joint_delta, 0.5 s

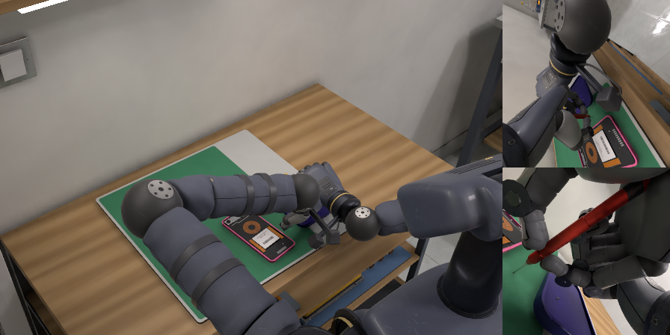R joints 66 34 -93 109 -23 -69 82, 624 -61 835, 77 -5 -64, 62 31 72, 0, tips 35 65 102, 21 42 64, 5 40 64, -10 38 59, -22 38 55. L joints 106 24 -113 113 59 -53 28, 514 20 834, 35 31 -88, -41 90 16, 0, tips 18 -36 107, 18 -57 108, 6 -45 64, -10 -42 56, -22 -42 51. Torso joints 559. Base. Camera -283 470 1796, 69 -31 -66, -39 -92 2

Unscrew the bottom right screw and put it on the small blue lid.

Rt500500500i500500501m500500500r500500500l500500500 L506513517456634528404500t501492496i501506496m500500500r500500499l500500500
